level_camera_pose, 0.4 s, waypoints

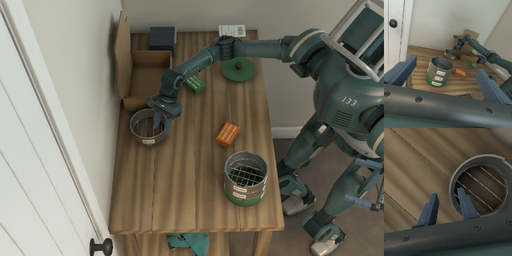R -152 1433 1088, -23 92 -32, -80 1 60, 36. L 428 1199 713, -91 7 42, 40 -13 90, 110. Base. Camera 1515, -2 80 60, 100 3 0
R462858522477592468420501560036 L607800428409507542540487590110 B500500500

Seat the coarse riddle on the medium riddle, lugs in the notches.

R462861522476592468420500560036
